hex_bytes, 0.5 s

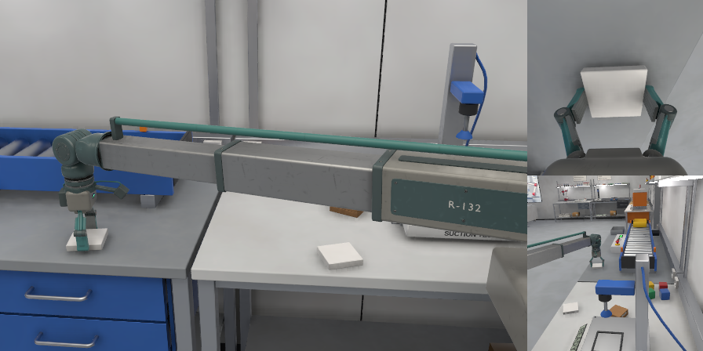R -417 612 1115, 0 100 0, 8 0 -100, 79. Camera 625, 0 38 93, 100 0 0

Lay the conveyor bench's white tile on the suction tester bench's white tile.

AED8984DC8008007E4456
